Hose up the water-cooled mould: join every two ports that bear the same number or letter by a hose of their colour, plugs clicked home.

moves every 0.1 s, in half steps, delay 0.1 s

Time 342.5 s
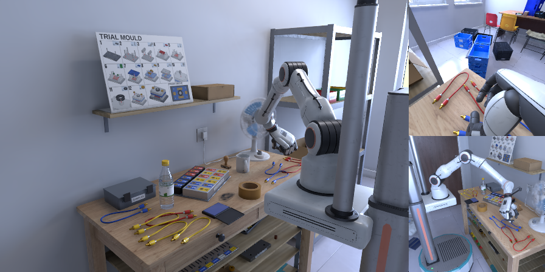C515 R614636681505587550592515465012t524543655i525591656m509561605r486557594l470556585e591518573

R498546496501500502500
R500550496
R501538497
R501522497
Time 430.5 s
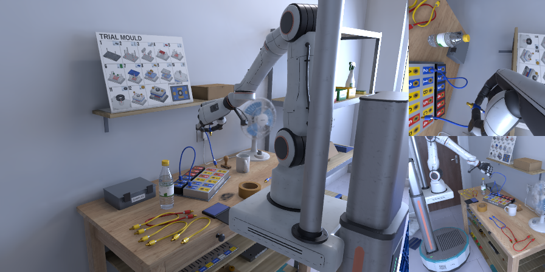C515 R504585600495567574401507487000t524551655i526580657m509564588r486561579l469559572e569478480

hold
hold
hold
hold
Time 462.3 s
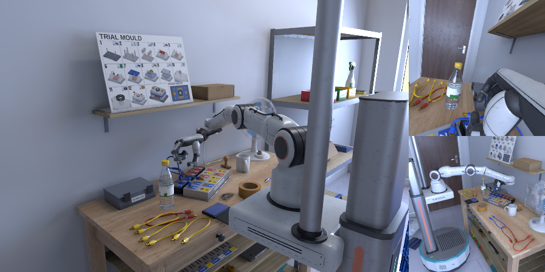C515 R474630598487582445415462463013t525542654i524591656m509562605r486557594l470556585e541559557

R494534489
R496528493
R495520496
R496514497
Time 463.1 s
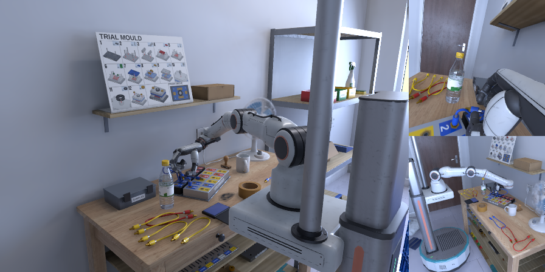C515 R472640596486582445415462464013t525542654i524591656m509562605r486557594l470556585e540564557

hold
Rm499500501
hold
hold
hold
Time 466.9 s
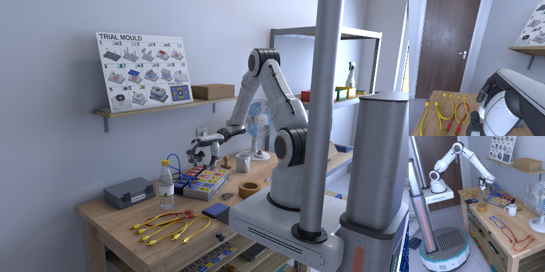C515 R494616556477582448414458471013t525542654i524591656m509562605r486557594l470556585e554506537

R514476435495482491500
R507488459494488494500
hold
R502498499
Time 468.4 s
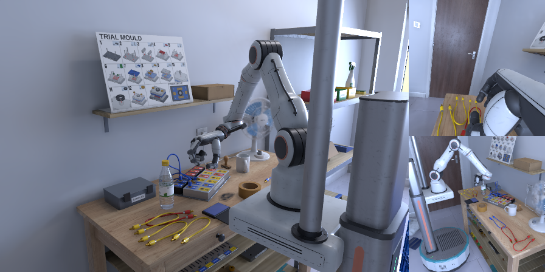C515 R497612545486582444415462464013t525542654i524591656m509562605r486557594l470556585e553499529

B498474500
B498461500
B498451500
R503498501500500500500 B497444501
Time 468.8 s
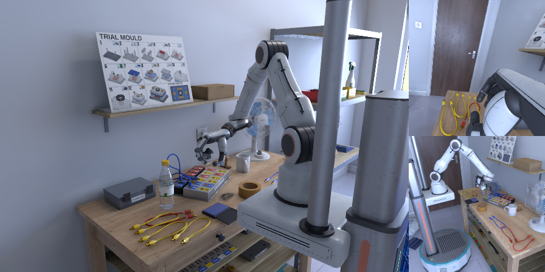C515 R506612554487582445415462464013t525542654i524591656m509562605r486557594l470556585e561499536

R502498499 B496439501
B496439500
B496441500
B497445500
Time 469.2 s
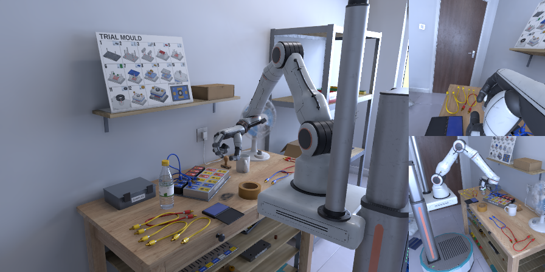C515 R525611573487582445415462464013t525542654i524591656m509562605r486557594l470556585e579499554

B497452500
B498462500
B498474501
B499488500
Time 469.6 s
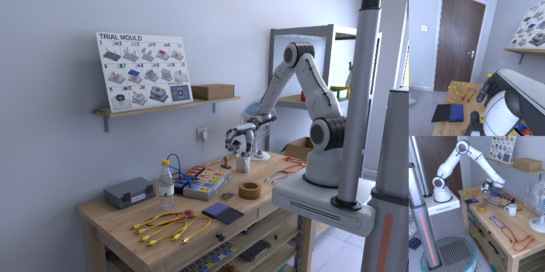C515 R540612588487582444415462464013t525542654i524591656m509562605r486557594l470556585e596499571

hold
hold
hold
hold
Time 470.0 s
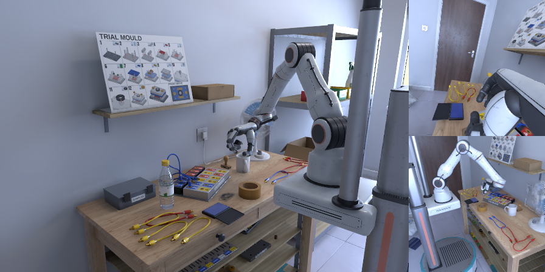C515 R540612587487582445415462464013t525542654i524591656m509562605r486557594l470556585e596499571

hold
hold
hold
R487516523502504508500
R472536545505506518500
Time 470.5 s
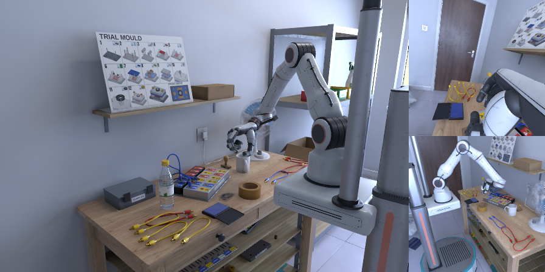C515 R540612588487582445415462464013t525542654i524591656m509562605r486557594l470556585e596499571

R457546555504498520500
R444544551506488519500
R432540542508480514500
R427538529507472508500
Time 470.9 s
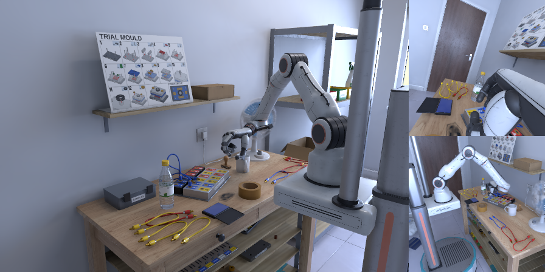C515 R531620599477581447422452461013t525542654i524591656m509562605r486557594l470556585e592511582

R425540521505470504500
R428544514504474500500
R431546511503478494500
R432548510504484486500
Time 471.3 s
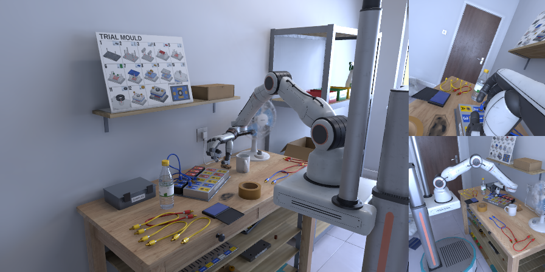C515 R515630605486582445434451443013t525542654i524591656m509562605r486557594l470556585e578530589

R432548510505492484500
R431544511506496483500
R430530514511500483500
R431512515515502482500
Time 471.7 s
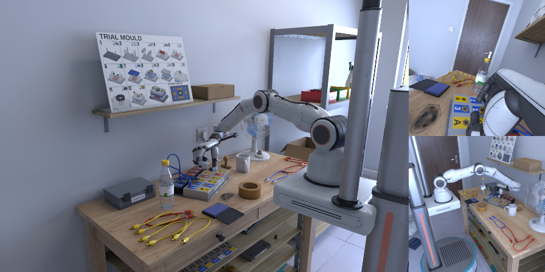C515 R501641608502584446434461436013t525542654i524591656m509562605r486557594l470556585e567551590

R435492515518500488500
R445480512518500492500
R458476507515500499500
R467478502512500500500
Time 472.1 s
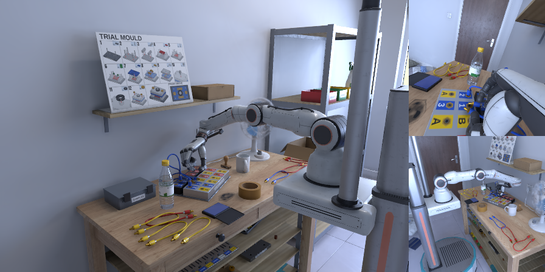C515 R487640612512590457431477432013t525542654i524591656m509562605r486557594l470556585e559563586

R483488502
R496494500503500501500
R502498499
hold
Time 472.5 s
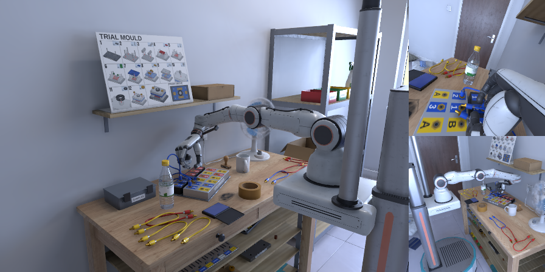C515 R483639612512591461431480430013t525542654i524591656m509562605r486557594l470556585e558564586

R502500499
R507512492
R514526483
R517534481
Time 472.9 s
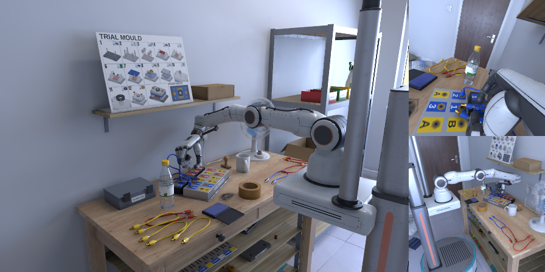C515 R484641611512591461431479430013t525542654i524591656m509562605r486557594l470556585e558561585

R515536485
R509532488
R507526492
R504518495
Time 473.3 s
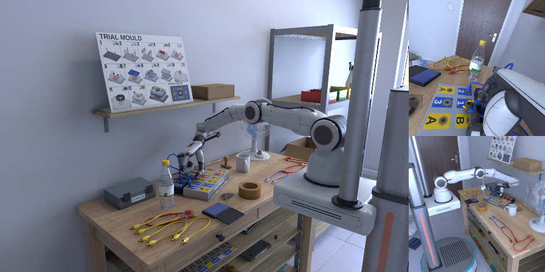C515 R486648608512591461431479430013t525542654i524591656m509562605r486557594l470556585e558559585

R505514497
R509508504502498499500
R515504510502496499500
R519504514504490498500
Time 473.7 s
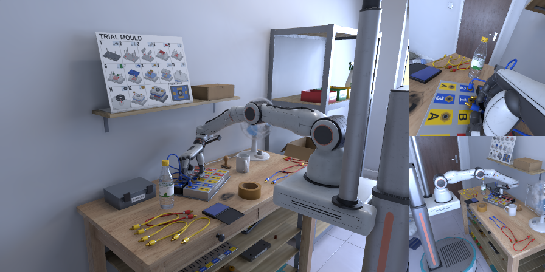C515 R487651608512591461432480430012t525542654i525591656m509562605r486557594l470556585e558561586

R519506514504484498500t499499501
R514504508502488499500
R508504502
R506502499499498498500t498496502
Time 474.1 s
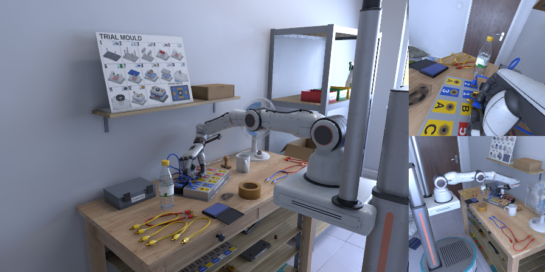C515 R490652612516592465437482424010t526545653i524591656m509562605r486557594l470556585e558568586

hold
Rt498495502
Rt498495503
Rt498494503
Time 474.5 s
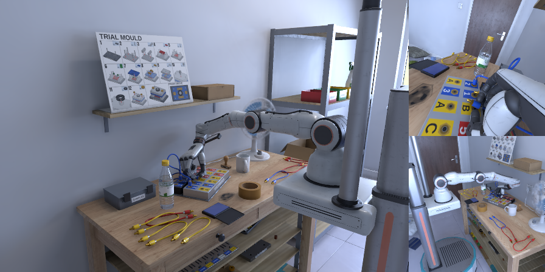C515 R490652612517592465438482424010t525545654i524591656m509562605r486557594l470556585e558570586

hold
Rt498494503
Rt498493503
hold
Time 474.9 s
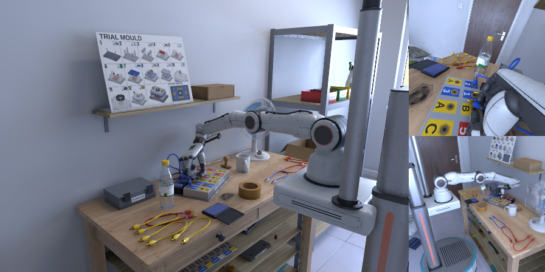C515 R490651612517592465438482424011t525544654i524591656m509562605r486557594l470556585e558570586

Rt497493503
hold
Rt497493503
hold
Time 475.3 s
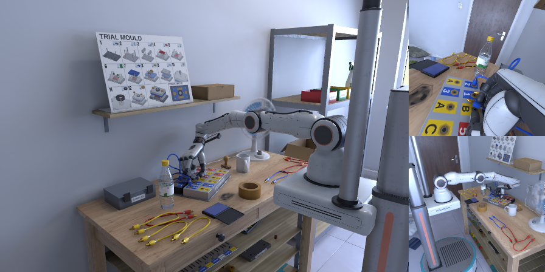C515 R490651612517592465438483424012t525543654i524591656m509562605r486557594l470556585e558570586

Rt497493503
hold
Rt497493503
R505506497
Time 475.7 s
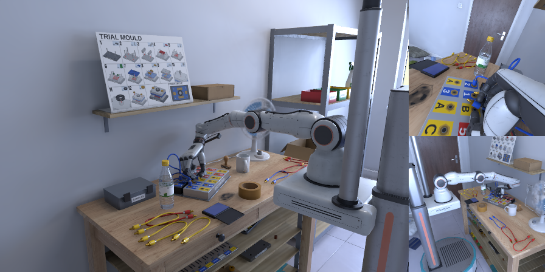C515 R490651612517592465438483424012t525543655i524591656m509562605r486557594l470556585e558570586

Rt497492503
hold
hold
R504506500t499501501i501496500
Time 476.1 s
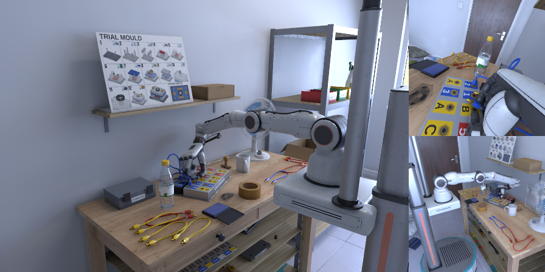C515 R490651612517592465438483424013t525542655i524591656m509562605r486557594l470556585e558570586

Rt500504500i501495500
Rt499504500i500495500
Rt499503500i499501500
hold
